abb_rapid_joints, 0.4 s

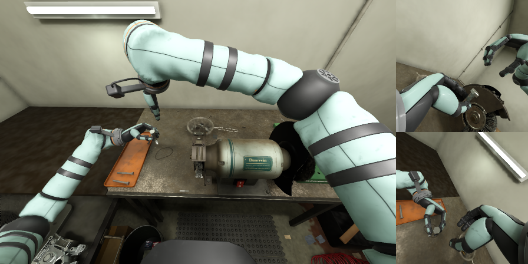R joints 106 20 -60 88 103 -105 97, 429 142 321, 0 -1 -100, 89 45 -1, 28, tips 13 19 105, 18 59 105, 3 59 106. L joints 22 45 -8 98 150 -73 36, 430 172 221, -44 -90 -3, -89 44 -7, 5, tips 12 -30 104, 18 -47 105, 4 -48 105. Torso joints 324. Base. Head 2 40. Camera 103 5 551, 73 2 -68, 3 -100 0
T_ROB_R: MoveAbsJ [105.8,19.5,-60.4,88.2,102.5,-105.3,97.1], vmax, fine, tool0;
T_ROB_R: g_MoveTo 28.0;
T_ROB_R: Set_thumb [12.6,18.7,104.7];
T_ROB_R: Set_index [17.6,59.3,105.3];
T_ROB_R: Set_middle [3.0,59.4,105.5];
T_ROB_L: MoveAbsJ [21.9,44.6,-8.2,98.1,150.3,-72.7,35.6], vmax, fine, tool0;
T_ROB_L: g_MoveTo 5.1;
T_ROB_L: Set_thumb [12.5,-30.0,103.6];
T_ROB_L: Set_index [17.6,-47.2,104.8];
T_ROB_L: Set_middle [4.3,-48.1,104.6];
Set_torso [323.9];
Set_base [0.0,0.0,0.0];
Set_head [1.7,40.1];

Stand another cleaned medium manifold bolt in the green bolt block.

T_ROB_R: MoveAbsJ [106.5,15.1,-62.0,85.1,100.1,-104.1,98.8], vmax, fine, tool0;
T_ROB_R: g_MoveTo 28.2;
T_ROB_R: Set_thumb [12.9,18.9,104.7];
T_ROB_R: Set_middle [3.0,59.5,105.5];
T_ROB_L: MoveAbsJ [20.8,43.2,-6.7,99.4,148.3,-71.2,38.8], vmax, fine, tool0;
T_ROB_L: g_MoveTo 0.0;
T_ROB_L: Set_thumb [13.9,-42.0,99.0];
T_ROB_L: Set_index [17.4,-40.2,102.3];
T_ROB_L: Set_middle [4.0,-43.1,102.2];
Set_base [0.1,0.2,0.0];
